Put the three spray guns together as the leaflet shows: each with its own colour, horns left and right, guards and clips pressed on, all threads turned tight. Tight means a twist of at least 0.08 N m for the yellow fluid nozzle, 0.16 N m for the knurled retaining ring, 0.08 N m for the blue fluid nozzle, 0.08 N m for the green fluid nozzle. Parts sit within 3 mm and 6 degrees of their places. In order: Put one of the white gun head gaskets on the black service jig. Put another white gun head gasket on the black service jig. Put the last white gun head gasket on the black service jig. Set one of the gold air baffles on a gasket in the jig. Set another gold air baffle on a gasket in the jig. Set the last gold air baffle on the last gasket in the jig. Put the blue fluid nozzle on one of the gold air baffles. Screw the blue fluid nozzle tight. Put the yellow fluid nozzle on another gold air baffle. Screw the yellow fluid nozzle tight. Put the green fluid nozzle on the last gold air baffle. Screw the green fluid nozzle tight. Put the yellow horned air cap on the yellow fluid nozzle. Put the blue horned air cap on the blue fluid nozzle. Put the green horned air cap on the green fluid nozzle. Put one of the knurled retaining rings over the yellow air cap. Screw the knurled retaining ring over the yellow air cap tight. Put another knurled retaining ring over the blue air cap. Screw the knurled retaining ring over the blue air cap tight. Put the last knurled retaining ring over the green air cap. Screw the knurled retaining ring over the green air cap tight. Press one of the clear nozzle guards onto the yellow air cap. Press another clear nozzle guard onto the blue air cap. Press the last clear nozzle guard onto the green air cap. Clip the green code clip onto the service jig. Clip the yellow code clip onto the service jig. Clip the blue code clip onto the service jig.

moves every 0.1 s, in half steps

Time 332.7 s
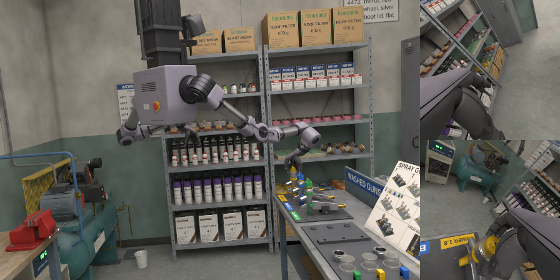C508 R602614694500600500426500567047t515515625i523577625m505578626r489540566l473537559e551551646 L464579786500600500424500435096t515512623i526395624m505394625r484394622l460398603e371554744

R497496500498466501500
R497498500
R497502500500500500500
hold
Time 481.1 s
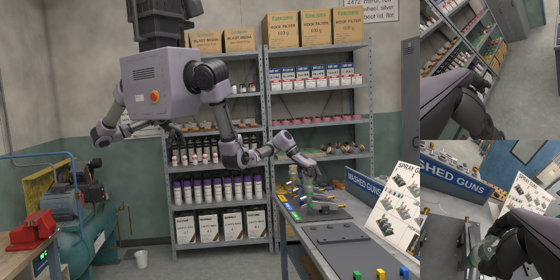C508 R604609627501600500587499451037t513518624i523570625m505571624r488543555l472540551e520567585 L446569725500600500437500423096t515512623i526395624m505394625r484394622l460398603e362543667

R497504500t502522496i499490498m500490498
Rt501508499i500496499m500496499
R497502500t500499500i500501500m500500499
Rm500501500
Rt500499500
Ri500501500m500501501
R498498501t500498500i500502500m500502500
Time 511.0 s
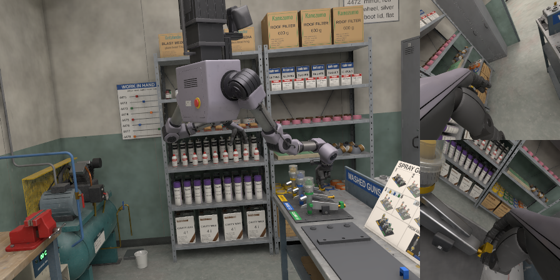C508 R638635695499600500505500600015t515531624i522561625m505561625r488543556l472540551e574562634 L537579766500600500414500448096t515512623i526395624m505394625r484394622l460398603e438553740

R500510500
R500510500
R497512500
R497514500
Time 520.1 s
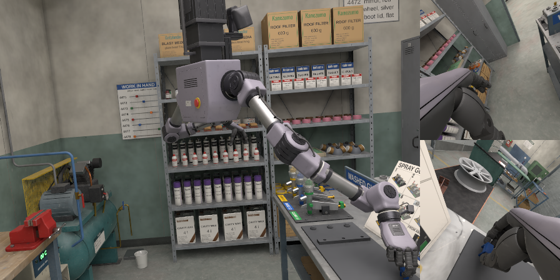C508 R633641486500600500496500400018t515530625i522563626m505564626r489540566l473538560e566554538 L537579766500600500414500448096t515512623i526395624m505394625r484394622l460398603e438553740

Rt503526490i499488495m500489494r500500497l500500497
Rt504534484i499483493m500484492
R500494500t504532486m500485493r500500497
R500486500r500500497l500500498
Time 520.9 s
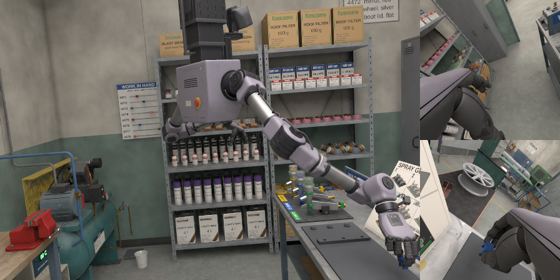C508 R633634489500600499504499400015t514533624i522562625m505563625r488541558l473538554e561548530 L537579766500600500414500448096t515512623i526395624m505394625r484394622l460398603e438553740

R502490564501464502500r500501498l500501498
R502494577503462500500
R503498582503462500500
R503500582500462500500r500501499l500501498
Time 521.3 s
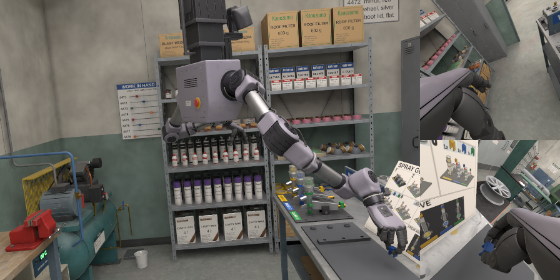C508 R634633506500600499532500405015t514533624i522562625m505563625r488541557l473539552e555543525 L537579766500600500414500448096t515512623i526395624m505394625r484394622l460398603e438553740

R503498582500462500500
R502496577503462500500
R504494573503462500500
R504494573500462500500
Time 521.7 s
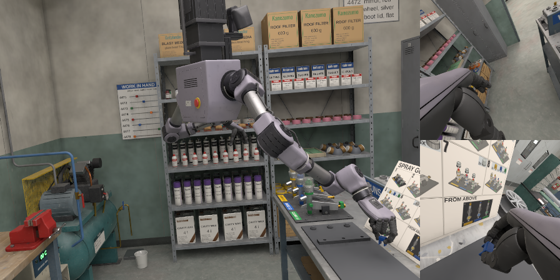C508 R634632523500600499558500418015t514533624i522562625m505563625r488542556l472540551e550544524 L537579766500600500414500448096t515512623i526395624m505394625r484394622l460398603e438553740

R503494572500464500500
R503494572502464499500
R502494570502462499500
R502494570501462502500
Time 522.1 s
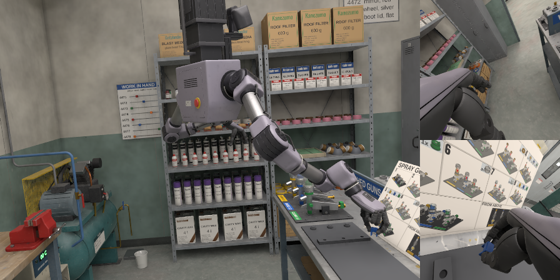C508 R634630539500600499579500438015t514533624i522562625m505563625r488542556l472540551e546546525 L537579766500600500414500448096t515512623i526395624m505394625r484394622l460398603e438553740

R504494573501462502500
R506494572502464499500
R503494572502464499500
R503494572500464500500
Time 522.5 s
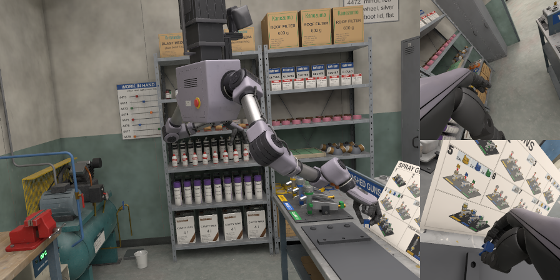C508 R635629555500600499593500462015t514533624i522562625m505563625r488542556l472540551e543551529 L537579766500600500414500448096t515512623i526395624m505394625r484394622l460398603e438553740

R504492573500462500500
R503494572501462502500
R503494572503464500500
R503494572502464499500
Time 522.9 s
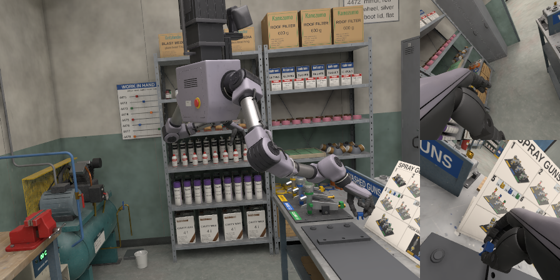C508 R636628571500600500599500489015t514533624i522562625m505563625r488542556l472540551e541557534 L537579766500600500414500448096t515512623i526395624m505394625r484394622l460398603e438553740

R502492574500462500500
R503492572500462500500
R504494570500464500500
R503494572500462500500
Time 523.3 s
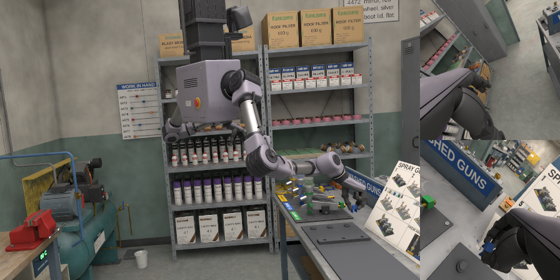C508 R636626587500600499598500518015t514533624i522562625m505563625r488542556l472540551e541564543 L537579766500600500414500448096t515512623i526395624m505394625r484394622l460398603e438553740

R501494573501462502500
R503492572501462502500
R504492573500462500500
R503492572500462500500
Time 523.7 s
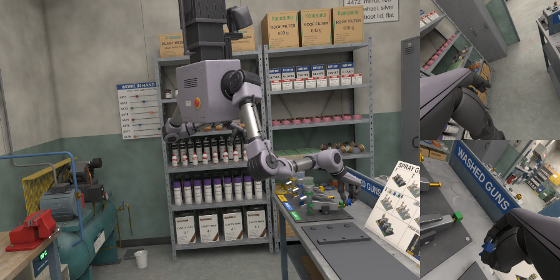C508 R637625602500600499589500545015t514533624i522562625m505563625r488542556l472540551e543571552 L537579766500600500414500448096t515512623i526395624m505394625r484394622l460398603e438553740

R502494574501462502500
R503494572500464500500
R503494572500464500500
R501496573501462502500
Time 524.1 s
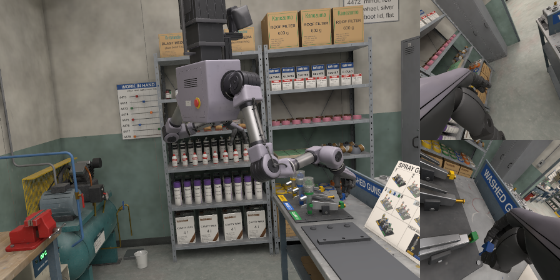C508 R637623618500600499573500568015t514533624i522562625m505563625r488542556l472540551e547576565 L537579766500600500414500448096t515512623i526395624m505394625r484394622l460398603e438553740

R504498573503462500500
R504500570502462499500
R503502572500462500500
R502504574500464500500t506529487i498478492m500491497r500501499l500501500
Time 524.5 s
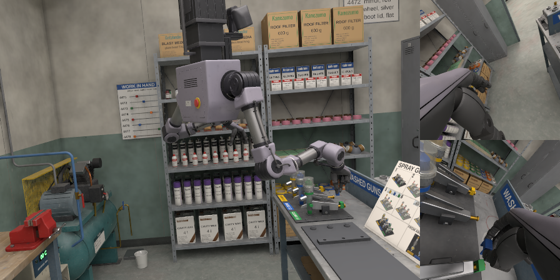C508 R638624634500600500551500586006t515538622i522567626m505552620r488542556l472540551e553579579 L537579766500600500414500448096t515512623i526395624m505394625r484394622l460398603e438553740

R504504576500464500500t505523490i498475491m500500501
R503504579500462500500t503516494i498476492m500505503
R503506579500462500500t503519492i498474490m500504502
R503508579500462500500t502516494i498476492m500503502
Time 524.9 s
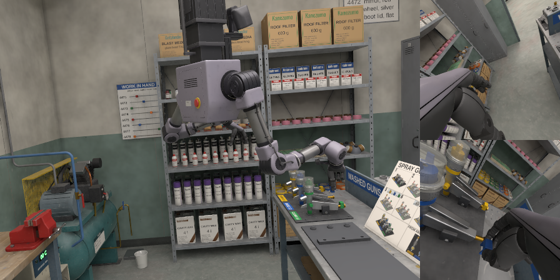C508 R638625652500600500524500597009t515537623i522566626m505556623r488543555l472540551e559578595 L537579766500600500414500448096t515512623i526395624m505394625r484394622l460398603e438553740

R504510570500464500500t503520492i498476491m500498499
R504512553500468500500t504523490i498475490m500495498
R501518530500480500500t505527487i498474489m500494497
R500524510m500496498
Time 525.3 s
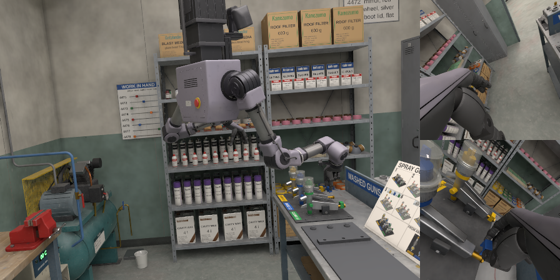C508 R639629662500600500505500600008t514537623i522565626m505554622r488543555l472540551e566575607 L537579766500600500414500448096t515512623i526395624m505394625r484394622l460398603e438553740

R499518498t505529487i498472489m500496499
R500504497500500500500
hold
hold
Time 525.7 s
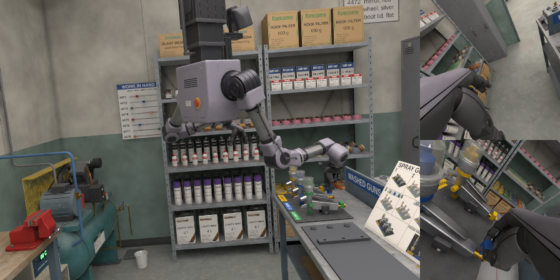C508 R639630661500600500505500600007t514537623i522566627m505554623r488543555l472540551e566575607 L537579766500600500414500448096t515512623i526395624m505394625r484394622l460398603e438553740

R500502500500502500500
R500502497500514500500t505525489i498473489m500499500
R500500497501528502500t504519493i498475491m500502501
R501500494503534500500
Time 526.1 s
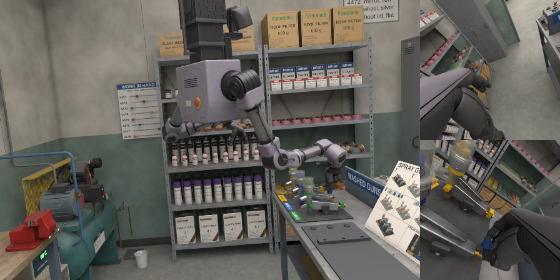C508 R639630661500600500519500598009t514537624i522565627m505555624r488543555l472540551e564576607 L537579766500600500414500448096t515512623i526395624m505394625r484394622l460398603e438553740

R501502494502532499500
R500504497500520500500i498477491
R500508500t505522491m500499499
R500510500
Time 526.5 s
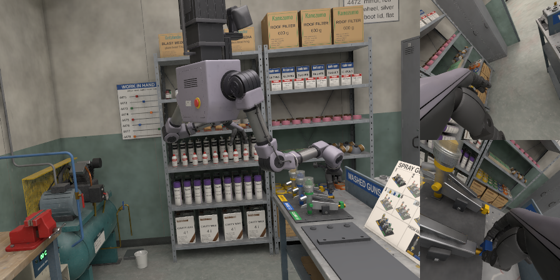C508 R639631660500600501531499595010t514535624i522564626m505556624r488543555l472540551e560577606 L537579766500600500414500448096t515512623i526395624m505394625r484394622l460398603e438553740

R500510500t505523490m500498499
R500510500t505524490i498477491
R500510500
R500510500t506525490i498476490
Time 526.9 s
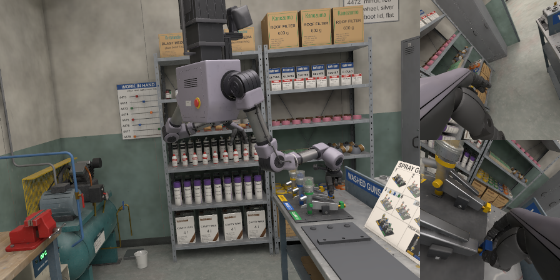C508 R639634660500600501530499595009t514536624i522564626m505555623r488543555l472540551e560577606 L537579766500600500414500448096t515512623i526395624m505394625r484394622l460398603e438553740

R500510500t506525489m500499500
R500512500
R500512497
R502510499
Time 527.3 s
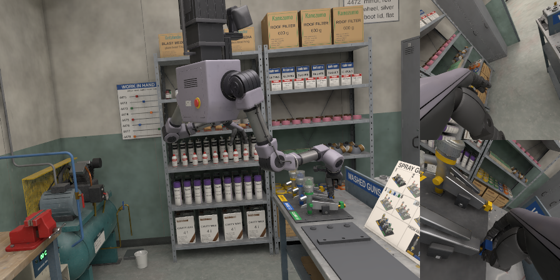C508 R639636660500600501530499595009t515536624i522564626m505555623r488543555l472540551e560577606 L537579766500600500414500448096t515512623i526395624m505394625r484394622l460398603e438553740

R499512498t505526489i498474489
R496516498t506530486i498473488m500499500
R496520498i498473488m500500501
R496522498t506531485m500501502
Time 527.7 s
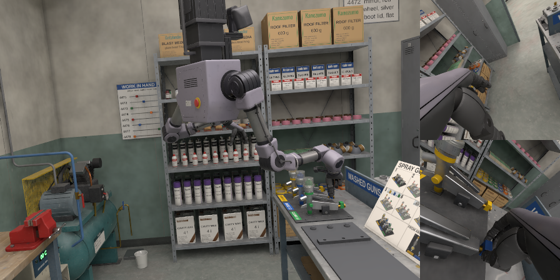C508 R639636661501600501530498595008t515535624i522563626m505553621r488543555l472540551e560577606 L537579766500600500414500448096t515512623i526395624m505394625r484394622l460398603e438553740

R495526497t504532485i498479493m500493497
R496532495
R498500497498500501500
hold
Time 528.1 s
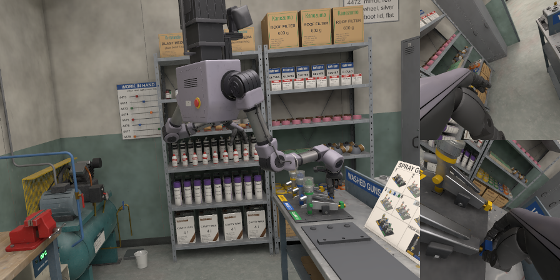C508 R639636660501600501530499595008t513536624i522564627m505554622r488543555l472540551e560577606 L537579766500600500414500448096t515512623i526395624m505394625r484394622l460398603e438553740

Rt505531486i498478491m500491496
hold
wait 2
R498506497t508540477i498472488m500486492
R498510497498500501500t508543475i498471487m500485491
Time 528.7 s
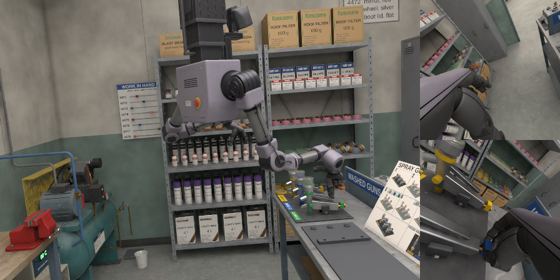C508 R639636660501600501530499595008t513536624i522564626m505553622r488543555l472540551e560577606 L537579766500600500414500448096t515512623i526395624m505394625r484394622l460398603e438553740

R498514497t509544473i497469486m500484490
R496516498
R496520498
R496524498m500486492
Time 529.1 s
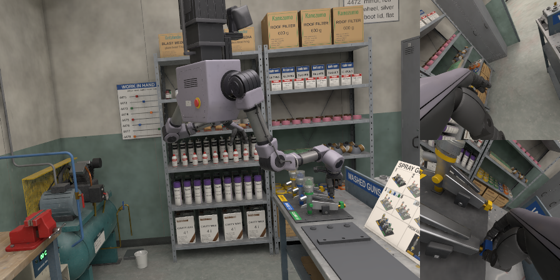C508 R639636661501600501530499595007t513536623i522564626m505552621r488543555l472540551e561577607 L537579766500600500414500448096t515512623i526395624m505394625r484394622l460398603e438553740

R496528498
R495532497
R495536497
R495540497
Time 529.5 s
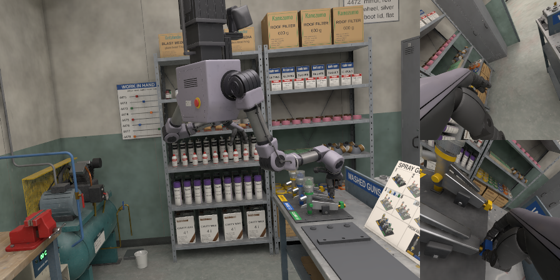C508 R640637661501600501530498595006t514535624i522563626m505550619r488543555l472540551e561577607 L537579766500600500414500448096t515512623i526395624m505394625r484394622l460398603e438553740

R493542495
R497500500500500500500
R497500500
hold
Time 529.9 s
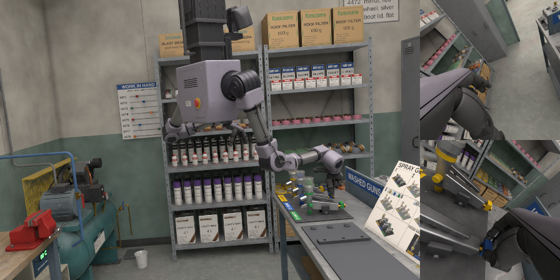C508 R640636661501600502530498595006t513536623i522563626m505550620r488543555l472540551e560577606 L537579766500600500414500448096t515512623i526395624m505394625r484394622l460398603e438553740

hold
hold
hold
R500508503t509545472m500487492
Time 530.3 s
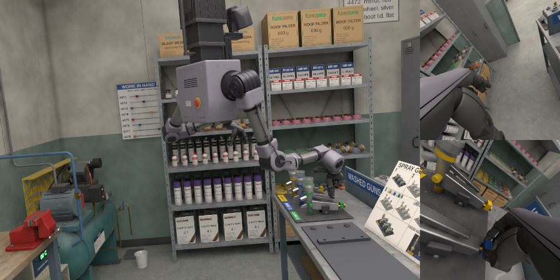C508 R640636661501600502530498595006t513536623i522563626m505550620r488543555l472540551e561577606 L537579766500600500414500448096t515512623i526395624m505394625r484394622l460398603e438553740

R500512503
R500518503
R500524503t509546471m500488493
R498528501
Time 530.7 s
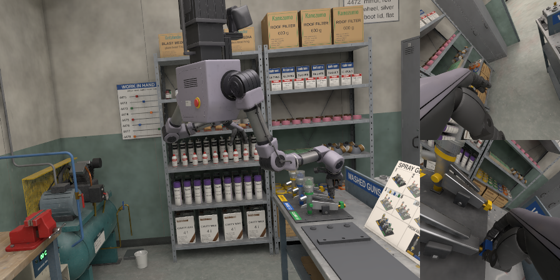C508 R640637661501600502530498595005t513535624i522562626m505548619r488543555l472540551e561577607 L537579766500600500414500448096t515512623i526395624m505394625r484394622l460398603e438553740

R498532501
R498534501
R497536500
hold
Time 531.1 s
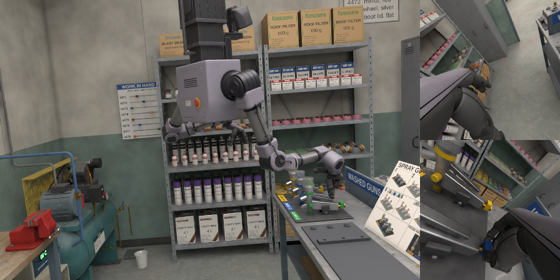C508 R640637661502600502530497595005t513534624i522561626m505547619r488543555l472540551e561577607 L537579766500600500414500448096t515512623i526395624m505394625r484394622l460398603e438553740

R497534500
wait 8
R497530500497500505500t509546474i498473488m500492496
R498526501495500507500t508541478i498475490m500494498
R498522501t507538481i498477491m500496498
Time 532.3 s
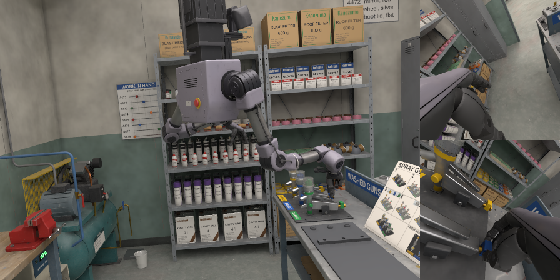C508 R640637661500600501530499595006t513534624i522562626m505547619r488543555l472540551e562577607 L537579766500600500414500448096t515512623i526395624m505394625r484394622l460398603e438553740

R497518500t506536483i498479492m500497499
R497512500t506534484i498479492m500498499
R498504501t505533485i498480492
R498498501t505531486m500498499
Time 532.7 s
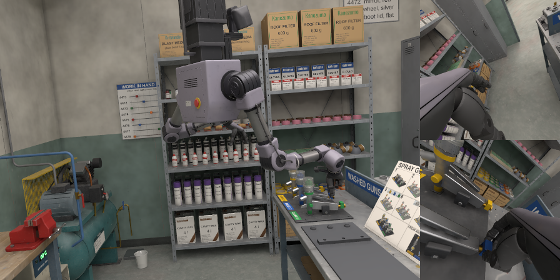C508 R640636661499600500530500595006t514535624i522563626m505549620r488543555l472540551e562577607 L537579766500600500414500448096t515512623i526395624m505394625r484394622l460398603e438553740

R498492501t505530487
R500486503t505529488i498479493m500496498
R500480503
Rt504521493i499482494m500498499
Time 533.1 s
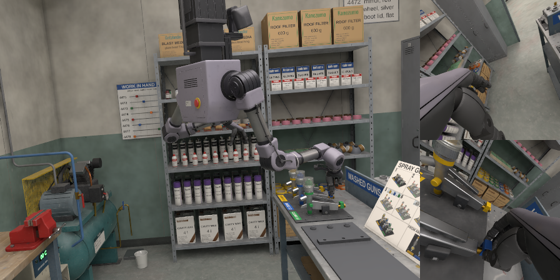C508 R640634661499600500530500595006t514536624i522565627m505550621r488543555l472540551e561577607 L537579766500600500414500448096t515512623i526395624m505394625r484394622l460398603e438553740

R500498500t503518494m500498499
hold
Rt503519493
R500498500
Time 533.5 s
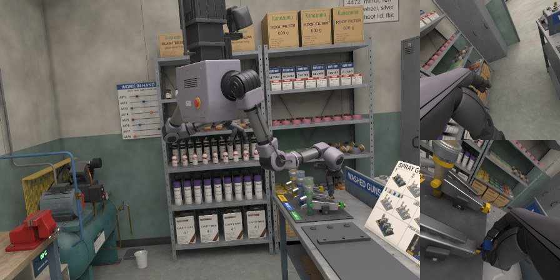C508 R640633661499600500530500595007t514535624i522564627m505550621r488543555l472540551e561577607 L537579766500600500414500448096t515512623i526395624m505394625r484394622l460398603e438553740

R500492500
R500486500
R499482496
R500482490501500502500
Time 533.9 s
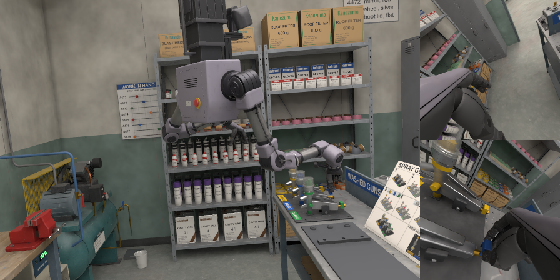C508 R640630661499600500530500595007t514535624i522564627m505550621r488543555l472540551e561577607 L537579766500600500414500448096t515512623i526395624m505394625r484394622l460398603e438553740

R501486476504498505500
R503492462507496509500
R501506443510496513500
R499520437511496511500i499483494
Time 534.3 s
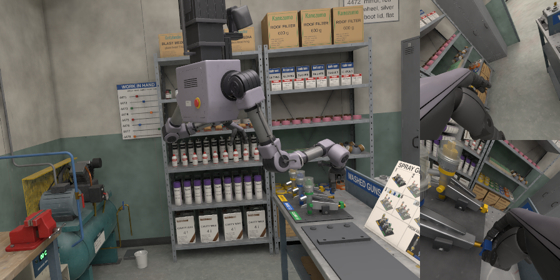C508 R640629653493600505528498596007t514535624i522564627m505550621r488543555l472540551e564577598 L537579766500600500414500448096t515512623i526395624m505394625r484394622l460398603e438553740

R498534446511496511500t503520492i499482494m500497498
R501540466509496511500t503519493i499483494
R504540482506498508500
R501534492505500503500
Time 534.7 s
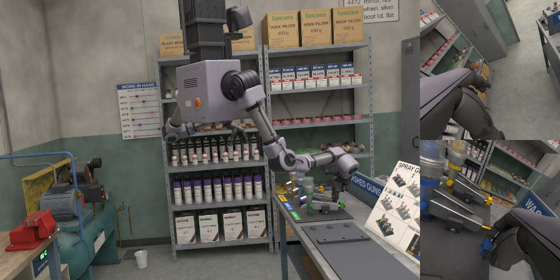C508 R639637645486598511526493596007t514535624i522564627m505550621r488543555l472540551e568575590 L537579766500600500414500448096t515512623i526395624m505394625r484394622l460398603e438553740

R499526496
R499518498
R501510502
hold
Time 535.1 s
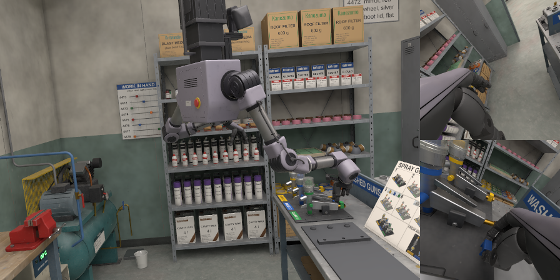C508 R639641644485598512526492596007t514535624i522564627m505550621r488543555l472540551e569575590 L537579766500600500414500448096t515512623i526395624m505394625r484394622l460398603e438553740

hold
hold
hold
R500504500
hold
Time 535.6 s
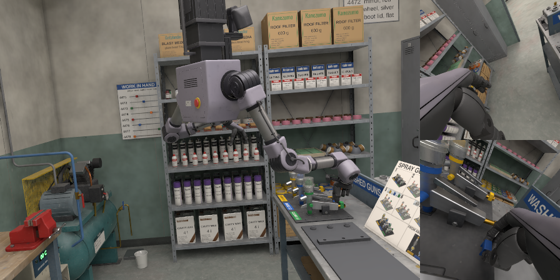C508 R639641644485598512526492596007t514535624i522564627m505550621r488543555l472540551e569575590 L537579766500600500414500448096t515512623i526395624m505394625r484394622l460398603e438553740

R500504500
R500504500
R500506500
Rt503521492i498482494m500496498
R500500500t503524490i498480493
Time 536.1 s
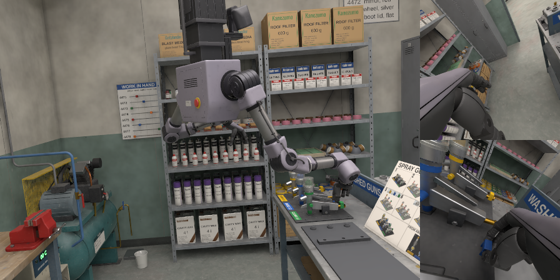C508 R639642644485598512526492596007t514535624i522564627m505550621r488543555l472540551e569575591 L537579766500600500414500448096t515512623i526395624m505394625r484394622l460398603e438553740

hold
Rm500495497
hold
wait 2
Rt501512496i499490497m500497498
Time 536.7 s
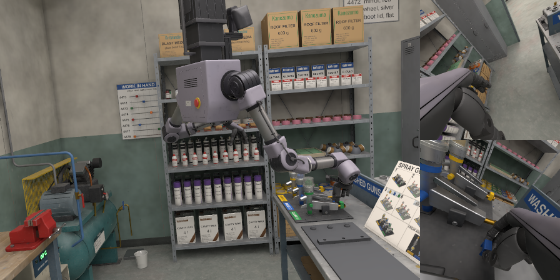C508 R639642644485598512526492596007t514536624i522564627m505550621r488543555l472540551e569575591 L537579766500600500414500448096t515512623i526395624m505394625r484394622l460398603e438553740

Rt500500501i500499500m500499500
Rt500499500i500501500m500501500
hold
Rt500500499i500501500m500502500
